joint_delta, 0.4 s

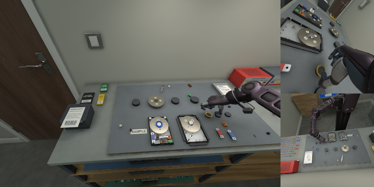R joints 76 69 -87 67 126 -65 -76, 493 -388 887, 0 1 -100, 48 88 0, 27, tips 13 12 90, 13 67 91, 5 36 62, -9 34 55, -18 33 50. Torso joints 641. Base. Camera 134 -8 1368, 73 -3 -68, -5 -100 0

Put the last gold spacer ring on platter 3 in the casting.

R490490501475500506492499t500500500i500500500m500500500r500500500l500500500
